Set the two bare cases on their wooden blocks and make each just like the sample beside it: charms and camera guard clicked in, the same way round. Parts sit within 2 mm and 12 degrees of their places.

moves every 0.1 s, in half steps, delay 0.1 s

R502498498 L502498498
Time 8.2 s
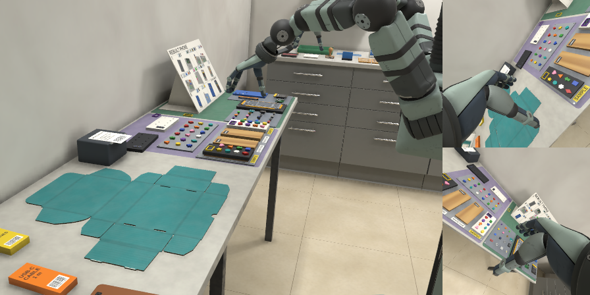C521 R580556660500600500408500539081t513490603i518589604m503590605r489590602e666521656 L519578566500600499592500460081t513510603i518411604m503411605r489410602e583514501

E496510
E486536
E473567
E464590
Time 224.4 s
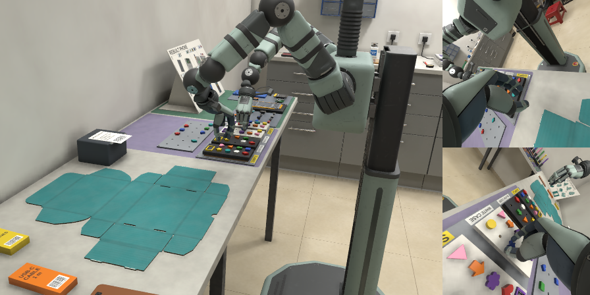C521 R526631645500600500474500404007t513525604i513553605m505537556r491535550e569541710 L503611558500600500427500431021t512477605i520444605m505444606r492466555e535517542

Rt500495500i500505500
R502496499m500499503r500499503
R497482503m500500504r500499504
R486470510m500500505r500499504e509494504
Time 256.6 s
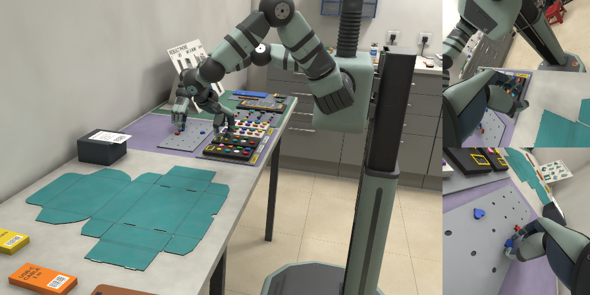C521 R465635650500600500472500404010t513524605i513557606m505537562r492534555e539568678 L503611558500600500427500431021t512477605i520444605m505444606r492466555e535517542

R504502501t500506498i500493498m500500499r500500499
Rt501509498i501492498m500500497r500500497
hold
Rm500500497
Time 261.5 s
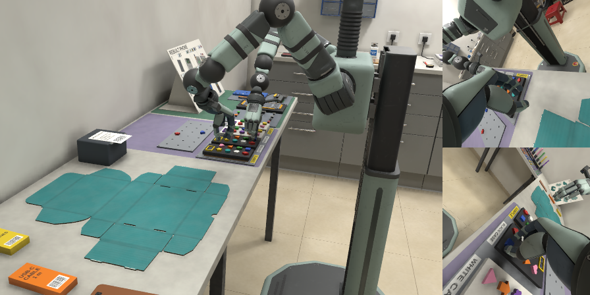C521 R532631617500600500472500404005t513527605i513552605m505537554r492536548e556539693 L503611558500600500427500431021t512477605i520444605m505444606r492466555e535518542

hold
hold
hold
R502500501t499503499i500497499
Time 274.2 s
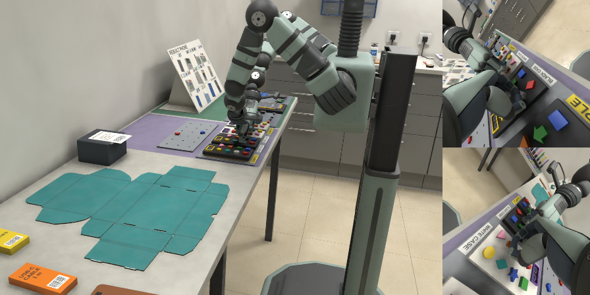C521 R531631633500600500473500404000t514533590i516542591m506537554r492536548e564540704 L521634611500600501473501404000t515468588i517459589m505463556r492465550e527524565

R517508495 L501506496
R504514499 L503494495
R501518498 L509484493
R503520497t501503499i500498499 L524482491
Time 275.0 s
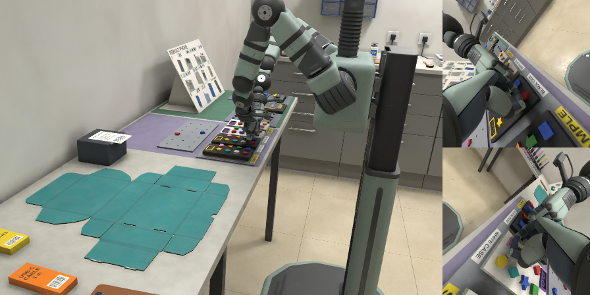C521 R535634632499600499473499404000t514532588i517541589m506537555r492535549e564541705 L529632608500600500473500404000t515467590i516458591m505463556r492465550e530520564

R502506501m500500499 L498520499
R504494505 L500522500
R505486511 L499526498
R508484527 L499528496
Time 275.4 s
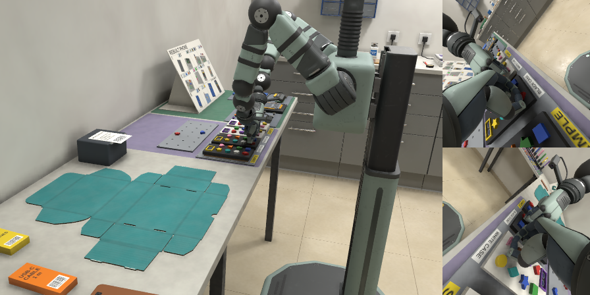C521 R536633632500600500473500404000t514533590i516541591m506537554r492535548e564540705 L528634609500600500473500404000t515467589i516459590m505463556r492465550e529522565

R513490548 L499526496
R513500548 L499518496
R507508525 L499506496
R499512504 L500494500
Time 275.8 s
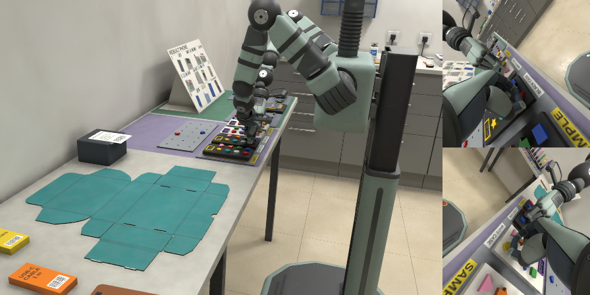C521 R539631641500600500473500404000t514533590i516542591m506537554r492535548e572540711 L528634609500600500473500404000t515468588i517459589m505463556r492465550e529522565

R499518496 L504484507
R501522498t500503499i500498499 L511482524
R504528501t501505499i501497499m500500501r500500501 L517490547
R504530501 L513500548
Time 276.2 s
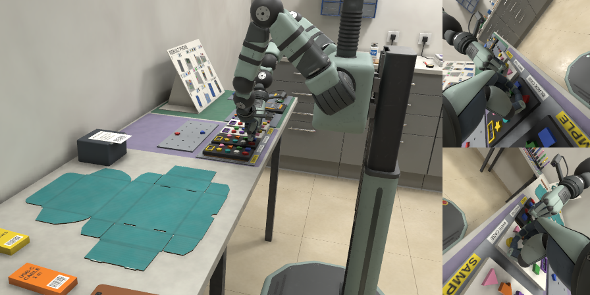C521 R538633641500600499473499404000t514533589i516541590m506537554r492535548e572541711 L529632611500600500473500404000t515467590i516458591m505463556r492465550e531520566

L505508524
R506520500e492516502 L499514502
R506508500 L499520496
R502496501 L501522498
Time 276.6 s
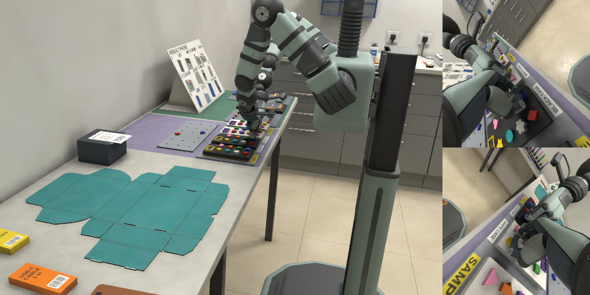C521 R537634641499600499473499404000t515533589i517541589m506537555r492535549e571541711 L531633618500600500473500404000t515467590i516458591m505463556r492465550e531522571

R496486501 L501526498
R480482503m500500499r500501499 L501528496
R463490510
R461498511
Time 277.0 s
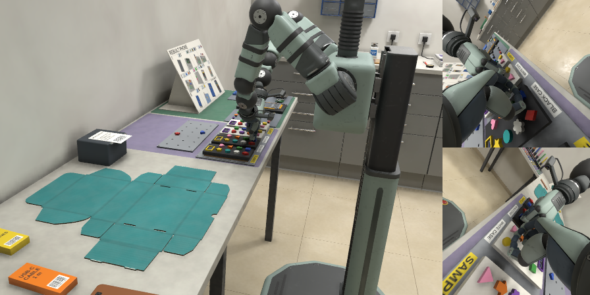C521 R535631642500600500473500404000t514534591i517542591m506537554r492536548e571540711 L531634618500600501473501404000t515468588i517459589m505463556r492465550e530523572

R479500506
hold
hold
Rt500502499i499498499 L501526496
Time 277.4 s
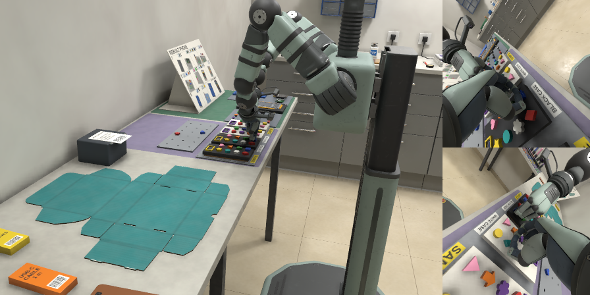C521 R531631643500600500473500404000t514534591i517542591m506537554r492536548e571540710 L531634618500600501473501404000t515468588i517459589m505463556r492465550e530523572

Rm500500502r500499501
R498500501r500499502
Rm500500502
R498502501t501502498i501499498m500500502
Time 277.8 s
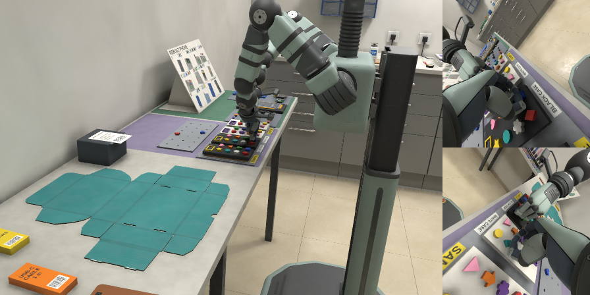C521 R531631643500600500473500404000t514533591i516542592m506537555r492535549e571540710 L531634618500600501473501404000t515468588i517459589m505463556r492465550e530523572

Rr500500501
hold
Ri500498499
R500502500t500501499 L501520496
R500506500 L501506496
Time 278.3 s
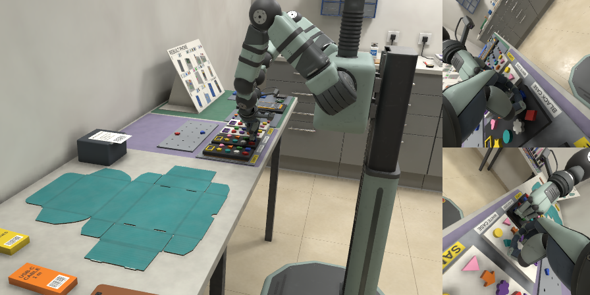C521 R531631643500600500473500404000t514534590i517543591m506537557r492535550e571540710 L531634618500600501473501404000t515468588i517459589m505463556r492465550e530523572

R500514500 L499494496
R502518499 L494484500
R504520499 L480482503
R504528501t501504499i500498499m500500499 L465490508
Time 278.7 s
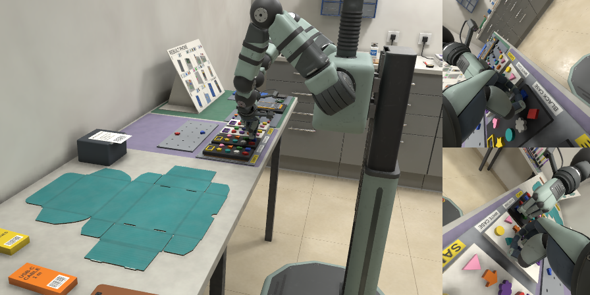C521 R530633643500600499473499404000t514533589i517542590m506537557r492535550e569542710 L529632618500600500473500404000t515467590i516458591m505463556r492465550e532521571

R504530501m500500498r500500499 L463500508
R498500499500500500500 L501500498
Ri500498501r500500498
Rt501505500i500496500m500500499
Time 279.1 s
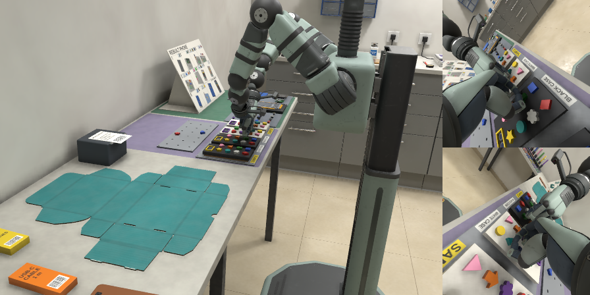C521 R529633643499600499473499404000t514533589i516542590m506537555r492535550e569542710 L526632619500600500473500404000t515467590i516458591m505463556r492465550e531521570

R506502498
L502500499
hold
Lt500498499i500502499
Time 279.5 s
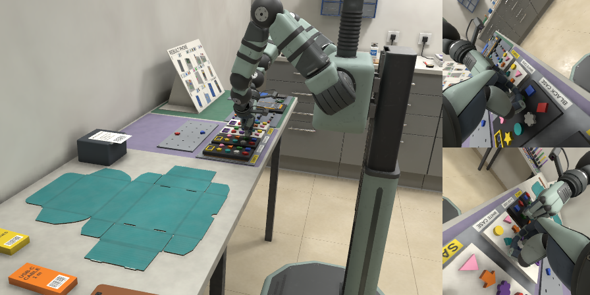C521 R529633643499600499473499404000t514533590i516542591m506537555r492535548e569541710 L526631619500600500473500404000t515467590i516458591m505463556r492465550e531521570

R504494499 L494512500m500500501
R504480499 L484528502i500501499r500500501
R498472499 L484530502
R492472502 L491528498i500501500
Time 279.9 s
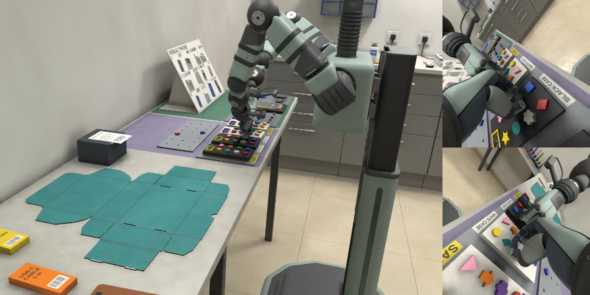C521 R530630643499600499473499404000t514534591i516542591m506537555r492535548e570540710 L525634620500600500473500404000t515467589i516458590m505463557r492465550e529524571

R475482507 L493530498t500497500i500502500
R454494513 Lt500496501r500500499
R459506509 L493518498m500500499
R482510503t501504498i501497498m500501499 L493504496
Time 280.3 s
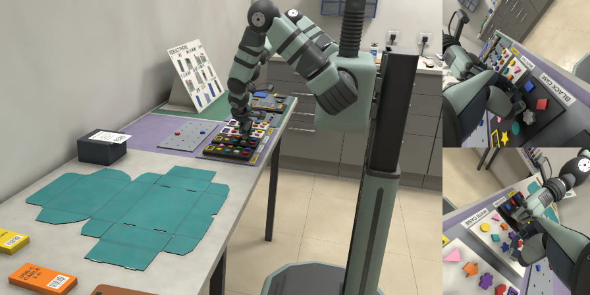C521 R523628645499600499473499404000t514534591i516542591m506537555r492535548e569539709 L525634620500600500473500404000t515468588i517459588m505463557r492465550e528525571

R498514501t501503499i500498499m500500501r500500501 L489492499
R502518499t501502499i501499499 L488484501i500503500
R503520497m500500502r500500502 L478484504
R505520496 L463490508
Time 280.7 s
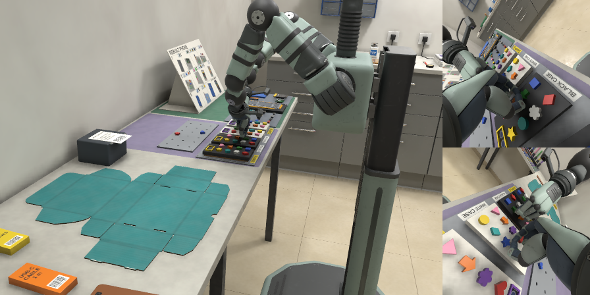C521 R522631645499600499473499404000t514533591i516542592m506537555r492535549e568540709 L521632620500600500473500404000t514466590i516458591m505463556r492465550e529523571

R504514499m500500501 L469500507
L487508504
R502496501t501503498i500497498 L498514501
R502482501m500500499r500500499 L502520499
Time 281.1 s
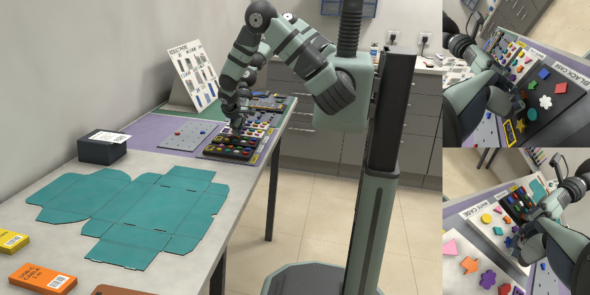C521 R523633645499600499473499404000t514534590i517542591m506537556r492535550e567541708 L516634622500600500473500404000t514466590i516458591m505463556r492465550e527526571

R498472501t501504498i500496498m500500498r500500498 L501522498
R492472500 L501528496500500500500
R474482505 L501530496
R458494512
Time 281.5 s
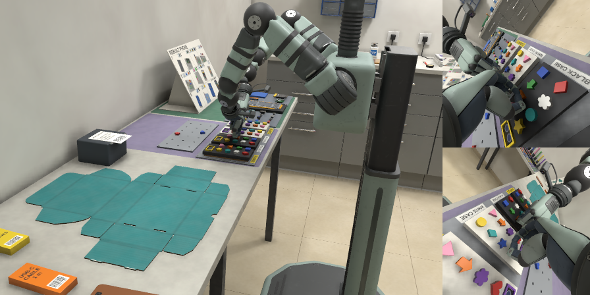C521 R521627645499600499473499404000t514534590i517542591m506537555r492535549e569539708 L516634622500600501473501404000t514467589i516459589m505463556r492465550e526527571

R463504510 L501518496
R483508505 L501506496
R498514501t501502499i500498499 L499494496
R503520497m500500501r500500501 L492484500
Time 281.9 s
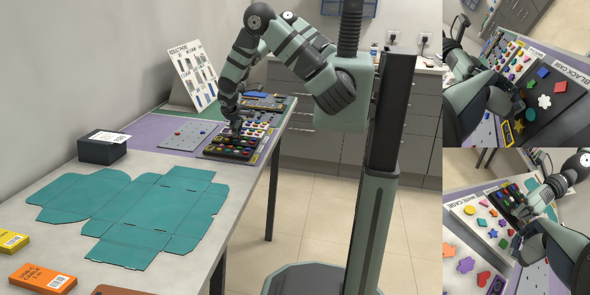C521 R515629647499600499473499404000t514534590i516542591m506537555r492535548e566541707 L516634622500600500473500404000t514467590i516458591m505463556r492465550e527526571

R503520497m500500502 L478484504
R504520499i501499499r500500502 L463490508
R502514499 L467500507
L487508504
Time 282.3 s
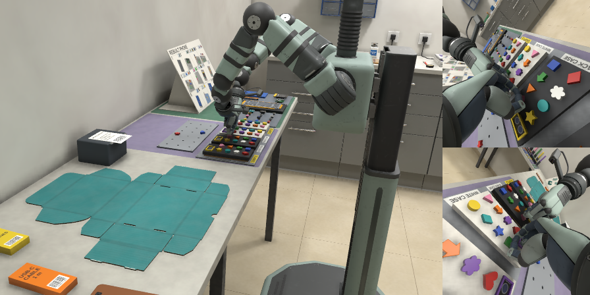C521 R515633647499600499473499404000t514533590i517542591m506537556r492535550e564542707 L510632623500600500473500404000t514467590i516458591m505463556r492465550e526526570

R502494499t501504499i500497499e501504504 L500514500
R504480499i500496499m500500499r500500499 L502520499
R502468499m500500498r500500498 L502522499t501498499
R502462499t501504498 L501528498t501497499
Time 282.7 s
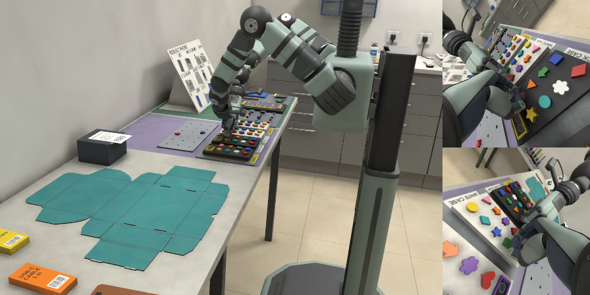C521 R516630647499600499473499404000t514534590i517542591m506537556r492535550e565542707 L509634624500600500473500404000t514467590i516459590m505463556r492465550e524529571

R500466500 L501530498
R498472501
R496482501 L501518496
L501504496
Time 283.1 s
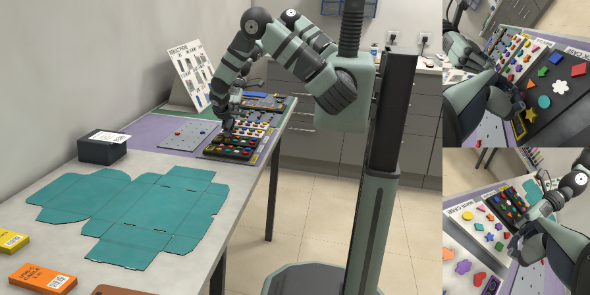C521 R516623647499600499473499404000t514534590i517542591m506537555r492535549e568538707 L509634624500600501473501404000t514468588i517459589m505463556r492465550e524530571

R500498500t501504498i500497498 L501490496
Rt501502499i500498499m500500501 L501474498
Ri500499499r500500501 L505464496
Rm500500502r500500502 L505466496
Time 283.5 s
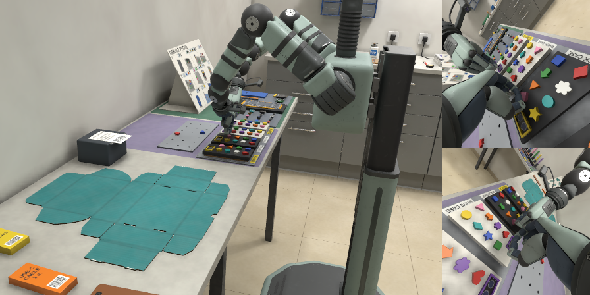C521 R515623647499600499473499404000t514533590i516542591m506537555r492535549e569538707 L509630623500600500473500404000t514467590i516458591m505463556r492465550e527526570

L504478499
Rt500502499
hold
hold
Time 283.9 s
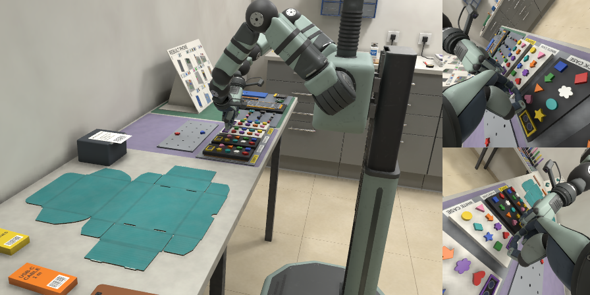C521 R515623647499600499473499404000t514534590i516543591m506537557r492535550e569537707 L509627624500600500473500404000t514467590i516458591m505463556r492465550e528524569

Rt501501499 Li500502499
Lm500500501
Lr500500501
Lt500498499
Li500501499m500500501
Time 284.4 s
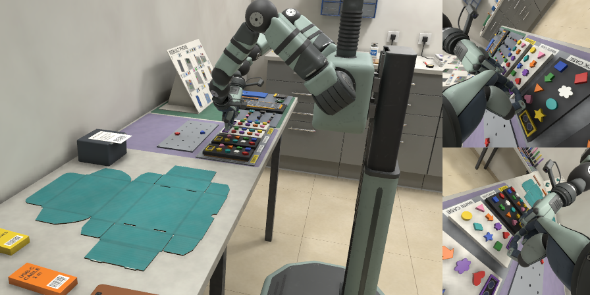C521 R516623647499600499473499404000t514533590i516542591m506537557r492535550e569537707 L509627623500600500473500404000t514467590i516458591m506463556r492465550e528524569

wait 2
R504514499
R506528498
R506534498502500499500
R506532498
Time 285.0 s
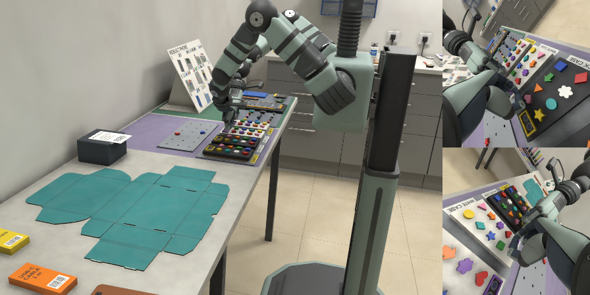C521 R516627647499600499473499404000t514533590i516542591m506537557r492535550e567540707 L509627623500600500473500404000t514467590i516458591m506463557r492465551e528524569

R503524497
R503516497
R502516499
R502522499
